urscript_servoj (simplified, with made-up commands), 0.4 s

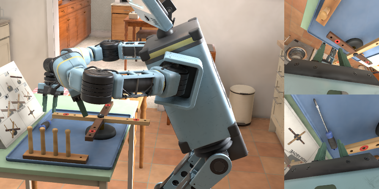R joints 111 14 -95 60 -81 71 -39, 628 -48 83, 3 25 -97, -99 12 0, 35. L joints 125 51 -96 112 116 -91 -95, 403 210 189, -31 -14 -94, 41 -91 1, 42. Torso joints 418. Base. Camera 46 1662 759, 8 -95 -32, -99 -10 4
right: servoj([1.9425, 0.2370, -1.6639, 1.0435, -1.4155, 1.2326, -0.6800])
right: rq_move(173)
left: servoj([2.1765, 0.8949, -1.6682, 1.9570, 2.0188, -1.5859, -1.6634])
left: rq_move(158)
set_torso([0.418])
set_base([0.000, 0.000, 0.0000])

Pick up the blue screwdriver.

right: servoj([1.8768, 0.1729, -1.6584, 0.8947, -1.4093, 1.2234, -0.8790])
left: servoj([2.1767, 0.8949, -1.6680, 1.9582, 2.0189, -1.5857, -1.6621])
